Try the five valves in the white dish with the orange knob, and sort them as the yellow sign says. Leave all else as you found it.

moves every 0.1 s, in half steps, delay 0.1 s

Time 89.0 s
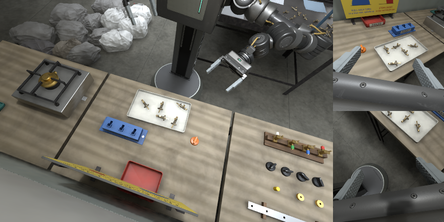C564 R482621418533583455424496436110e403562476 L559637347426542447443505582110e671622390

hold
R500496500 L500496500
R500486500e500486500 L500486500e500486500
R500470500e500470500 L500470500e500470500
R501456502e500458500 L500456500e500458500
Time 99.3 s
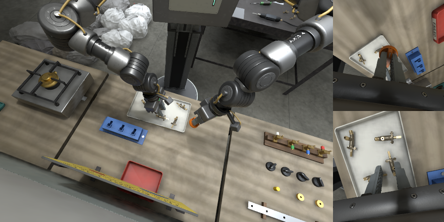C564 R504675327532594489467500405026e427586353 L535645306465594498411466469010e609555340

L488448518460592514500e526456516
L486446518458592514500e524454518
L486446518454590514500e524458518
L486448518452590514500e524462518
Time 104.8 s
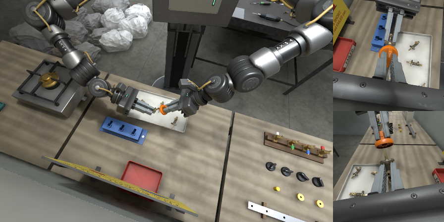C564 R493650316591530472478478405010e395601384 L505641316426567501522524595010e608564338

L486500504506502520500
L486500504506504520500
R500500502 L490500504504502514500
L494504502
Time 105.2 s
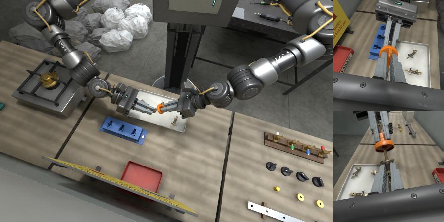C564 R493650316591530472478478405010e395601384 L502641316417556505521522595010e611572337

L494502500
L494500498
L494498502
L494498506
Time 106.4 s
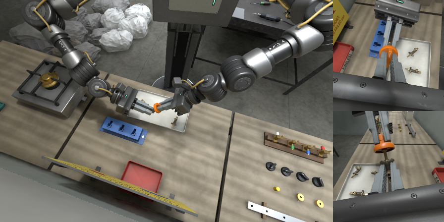C564 R492650316591530471477478405010e394601384 L499641317430571499521522595010e599558339

L498510498
L498512496
L494514498
L492516498
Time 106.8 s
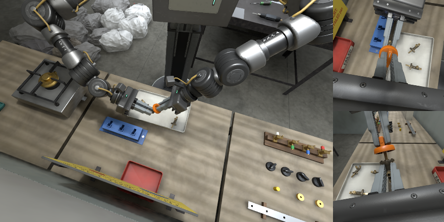C564 R492651316590532471477478405010e394601384 L499642317434575498521522595010e597558339

L488516500
L488516500
L488518500
L488520500
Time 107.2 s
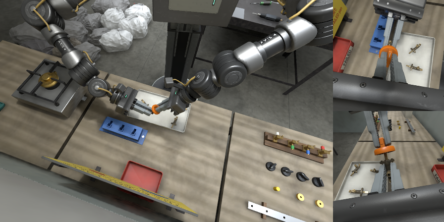C564 R492651316590532471477478405010e394601384 L498644317434575498521522595010e595560338

L488518500
L486516500
L484518502
L484520502
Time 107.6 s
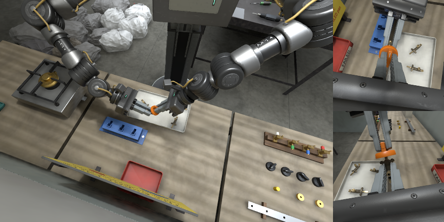C564 R491652316590533470477478405010e394601384 L497645317434575498522522595010e594561338

L482522502
R502498500500500500500 L502498500500500500500
hold
hold
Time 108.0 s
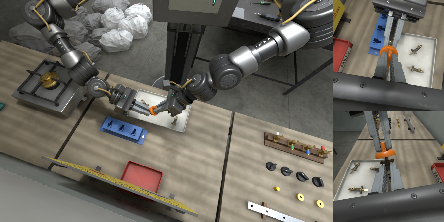C564 R491652316589534470477478405010e394601384 L496645316433575498522522595010e594561338

L500502502
hold
hold
L502500502528466500500
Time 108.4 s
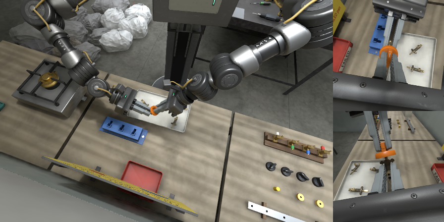C564 R491653316589534470477478405010e394601384 L496646317434575498522522595010e594561338

L502500502556434502500
L502502500570420502500
L500502498572420502500
L500500500572418502500
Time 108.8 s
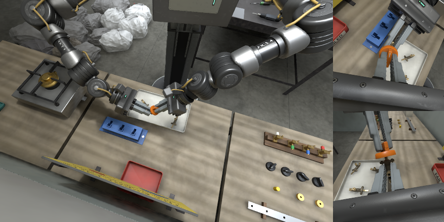C564 R491653316589534471477479405010e394601384 L496646317434575498479485597010e597567337

L500500502570420502500e514532496
L500500502562428502500
L500500500552440502500
L500502500544450502500
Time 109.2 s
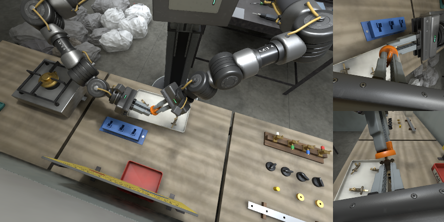C564 R491653316590534471478478405010e394600384 L496645317434575497437447557010e600573336

L500500500540456502500
L500500500536458502500
L500500500536460502500
L500500502536460502500e504514498
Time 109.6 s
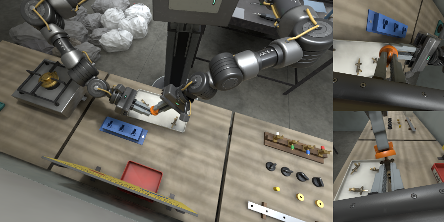C564 R491653316589534471477478405010e394600384 L496646317434575497426435518010e601578336

R500500500498502498500 L500500502534460502500
L500500500526470500500
L500500500518480500500
L500500500514484502500
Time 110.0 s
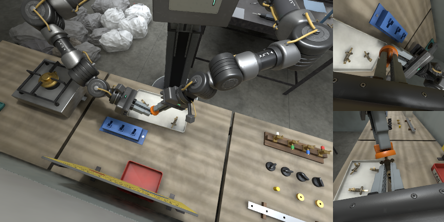C564 R491653316589533470477478405010e394601384 L496646317434575498426435487010e601580336

L500500502512486502500
L502498500512486502500
R500498500 L500498500512486500500
L500500500514484500500
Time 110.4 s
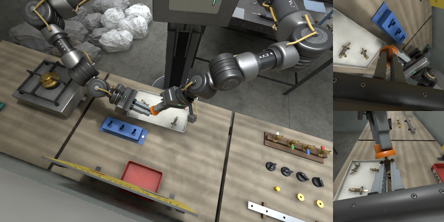C564 R491653316589533471477478405010e394601384 L497646317434575497428436474010e601581336

L500500502514484502500
L500500500514484502500
L502500500514484500500
L502500500514482500500
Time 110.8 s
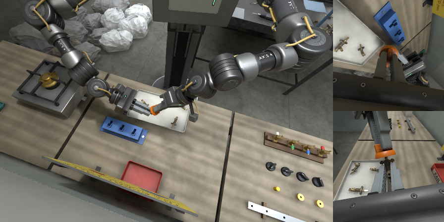C564 R491653316589534470477478405010e394601384 L496646317434575498432439460010e601583336

L500500502516480502500
L500500500526470502500
L500500500536460502500
L500500500542454502500
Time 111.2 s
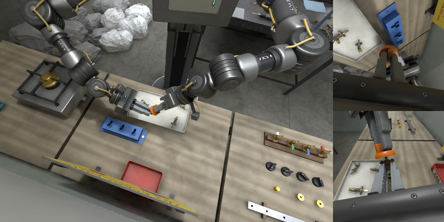C564 R491653316589533471477478405010e394601384 L496646317434575497441446440010e601586336

L500500500542452502500
L500500500542452502500e502514502
L500500502542452502500
L502500500538456502500
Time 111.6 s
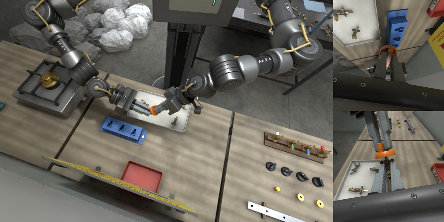C564 R491653316589534471477478405010e394601384 L496646317434575498467468411010e601589337

L500500500530464502500
L500500500522474502500
R500498500500502498500 L500500500514484500500
L500500500510488500500
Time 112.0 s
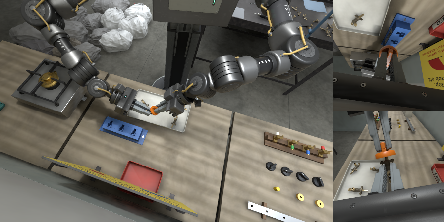C564 R491653316590534471477478405010e394601384 L496646317434575498488486402010e601592337

R500500500 L500500500500500500500
hold
hold
R500498502500500500500
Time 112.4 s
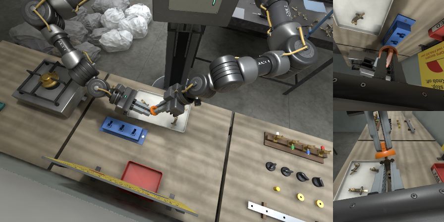C564 R491653316589533470476478405010e394601385 L496646317434575498489487401010e601592337

hold
hold
L500500500482520500500
L500500500454550498500
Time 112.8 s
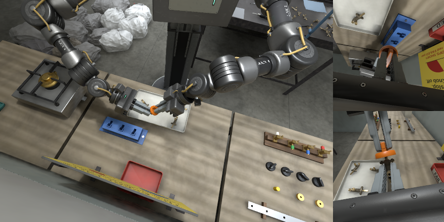C564 R491653316589533470476478405010e394601385 L496646317434575498488486402010e601591337

R500498500502498500500 L500498500432574498500
L500498500424582498500
L502500500424582498500
L502500500424584496500e496458496
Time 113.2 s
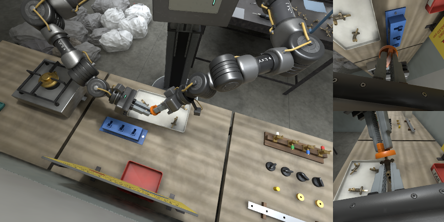C564 R490653316590533471477478405010e394601384 L496646317434575497444448436010e602585337

L500500500424584496500
R500500502 L500500500424584496500
L500500500426582498500
L500498500426582498500
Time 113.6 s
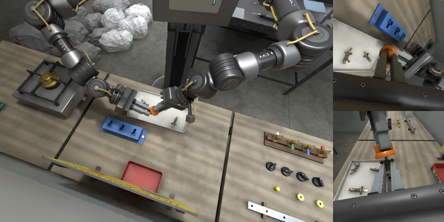C564 R491653316589533470477478405010e394601384 L496646317433575497426434510010e601578336

L500498500426582498500e488458502
L500498500424582498500
L500498500424582498500
L500498500424584498500
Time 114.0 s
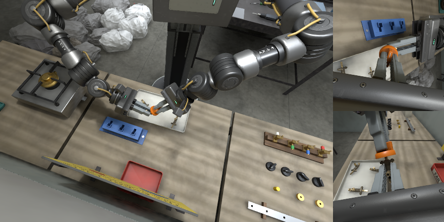C564 R491653316589533470477478405010e394601385 L496646317433574497451459577010e599570337

L500498500426582496500
L500498500426582496500
L500498500432574498500
L500500500442564498500
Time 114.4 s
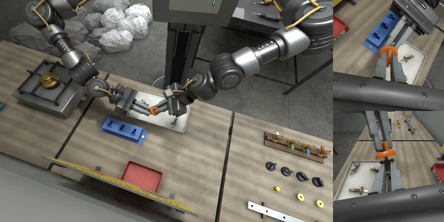C564 R491653316590533470477478405010e394601385 L496646317433574498505508600010e596563338

L500500500454550498500
L500498500466536498500e486482504
L500498500478522500500
R500500502502498500527
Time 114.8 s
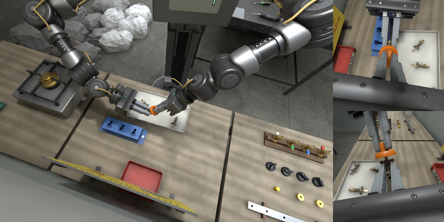C564 R491653316589533470476478406010e394601385 L496646317433574498536535587010e593560338

L500500500494506500500
hold
hold
hold
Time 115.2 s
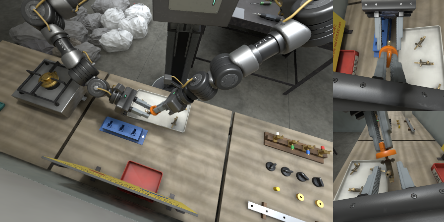C564 R491653316590533470477478405037e394601385 L496646317433574497539538584010e593560338

R502500500504502516500 L502498500508492500500
R504500500510508538500 L502498500520480502500
R506498498514512554500 L502500500520478502500
R504500500514512560500
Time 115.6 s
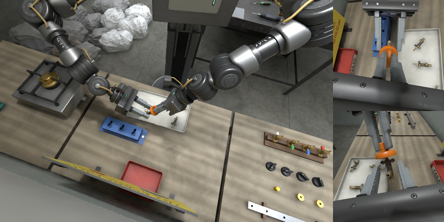C564 R491653316582549470477479405037e395593380 L496646317433574498531531590010e594561338

R500498500514512560500
R496498500514514562496
R500492500510510548500
R508488500
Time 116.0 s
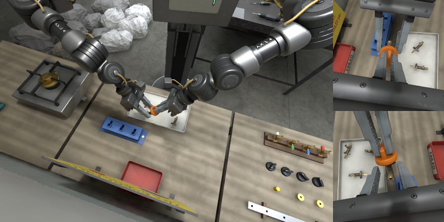C564 R491652316551580469478478405036e406579367 L496646317433574498529529591010e594562338

R510492500502502506500
R504496500502500500466
hold
R502500500500500500500
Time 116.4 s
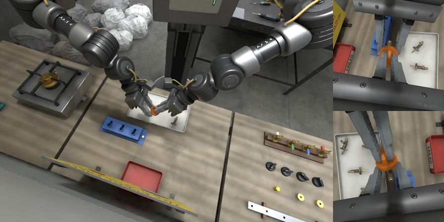C564 R492651316546583470478478405028e407577366 L496646316433574498528529592010e595562338

L504496502
L510488502
L512482502
L514478502
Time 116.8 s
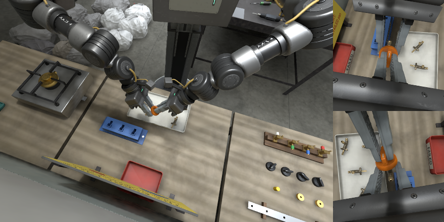C564 R493650316547583470478478405028e408577366 L497645317433574497528529591010e596560338

L518474502
R490510500 L524470502e522470506
L526476500e520474506
L524474500
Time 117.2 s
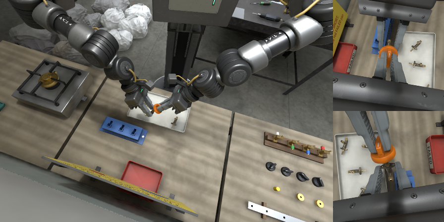C564 R492651316546583470478478405028e408577366 L501640317433574498529529591010e600556339

L526470502
L528466502
L532464502
L534462502
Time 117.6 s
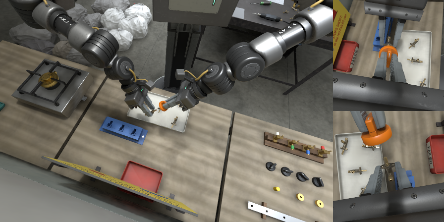C564 R492651316546583470478478405028e407577366 L507634317433574498528529591010e606550341

L532464502
L528470502
L518480500
hold
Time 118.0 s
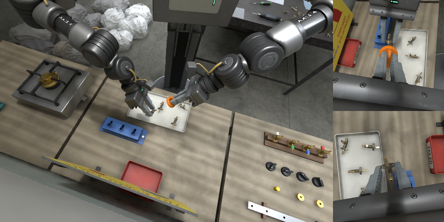C564 R492651316546583470478478405028e407577366 L513627317433574498528529591010e612546343

hold
L500500500
hold
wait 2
L502500500
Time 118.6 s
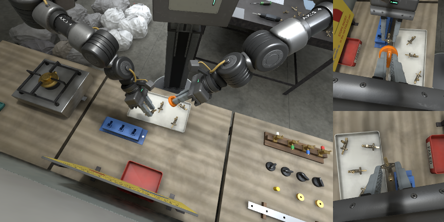C564 R492651316546583470478478405028e407577366 L513626317433574498529529591010e612546343

hold
hold
R496500500500506500500e498492502
R464508496500538504500
R428514494500572506500
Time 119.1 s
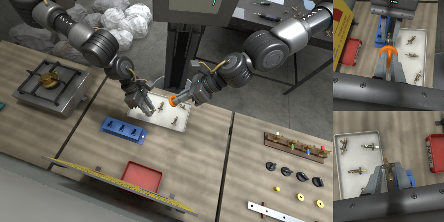C564 R489652316542584466468478408028e407576366 L514627317433574498529529591010e612546343

R408518493496588504500
R404518493490592500500
R406516493480588496500
R408514491472584492500e502510500 L502500500
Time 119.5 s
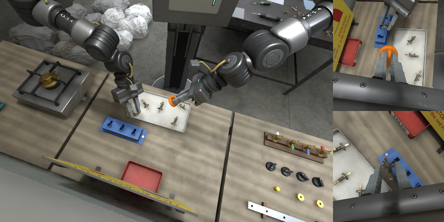C564 R470655314513581442420474446028e404579369 L513626317433574498529529591010e612546343

R410514491466580488500e506522496
R414516494460574484500e506538494
R422522496452566480500e500558502
R438528496450554478500e502542502
